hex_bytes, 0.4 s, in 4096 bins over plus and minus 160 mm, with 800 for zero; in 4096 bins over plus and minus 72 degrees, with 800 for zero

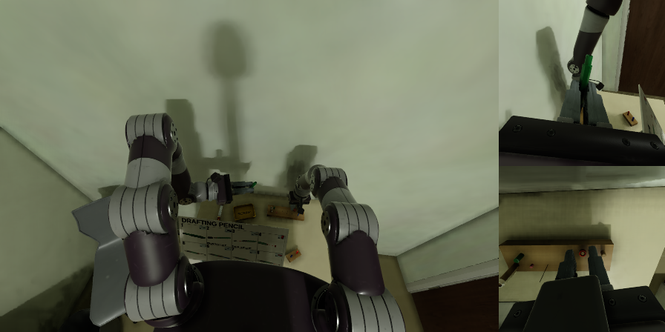R 235 924 479, -1 100 0, 100 1 3, 22. L 0 612 397, 95 21 24, 17 30 -94, 12. Base. Camera 975, 0 78 63, 100 0 0

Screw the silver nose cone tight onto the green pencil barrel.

8007FE8197F97F8800C4280D7FA8097F57FD7DEFFF800800800
